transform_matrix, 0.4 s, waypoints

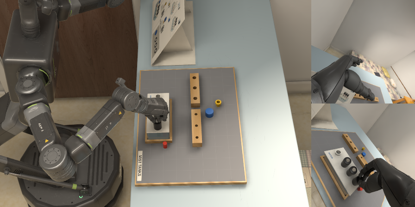R 487 -265 130, 2 0 -100, 91 40 2, 4, tips 14 34 124, 23 55 125, 6 51 123, -10 40 61, -21 40 55. L 571 215 415, 20 -95 -24, -97 -22 5, 96, tips 15 12 123, 21 -106 124, 4 -106 125, -13 -107 122, -28 -104 102. Base. Camera 559 -1422 1637, -4 63 -77, 100 -2 -7
right matrix: -0.404 0.915 0.018 0.487 0.915 0.404 0.003 -0.265 -0.005 0.018 -1.000 0.130; gripper: 0.004; thumb: 0.014 0.034 0.124; index: 0.023 0.055 0.125; middle: 0.006 0.051 0.123; ring: -0.010 0.040 0.061; little: -0.021 0.040 0.055
left matrix: 0.103 -0.974 0.200 0.571 -0.224 -0.219 -0.950 0.215 0.969 0.053 -0.241 0.415; gripper: 0.096; thumb: 0.015 0.012 0.123; index: 0.021 -0.106 0.124; middle: 0.004 -0.106 0.125; ring: -0.013 -0.107 0.122; little: -0.028 -0.104 0.102
base: 0.000 0.000 0.000

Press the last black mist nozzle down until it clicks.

right matrix: -0.410 0.912 0.001 0.487 0.912 0.410 -0.001 -0.266 -0.001 0.000 -1.000 0.128; gripper: 0.000; thumb: 0.016 0.046 0.120; index: 0.023 0.050 0.123; ring: -0.010 0.041 0.057; little: -0.021 0.040 0.052
left matrix: 0.105 -0.974 0.200 0.573 -0.226 -0.219 -0.949 0.214 0.969 0.055 -0.243 0.415
